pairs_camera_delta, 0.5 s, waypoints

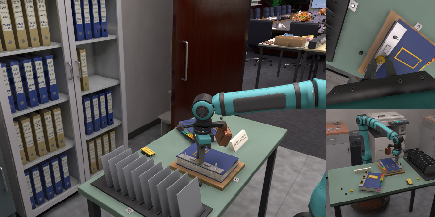R 150 201 1142, 0 92 38, -11 -38 92, 24. Base. Camera 695, 0 -93 -38

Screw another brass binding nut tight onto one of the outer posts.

position x=+0 y=-14 z=-3 rotation rx=+0.0 ry=+0.3 rz=+0.1 grip=+15 | base forward=+0 left=+0 turn_left=+0.0
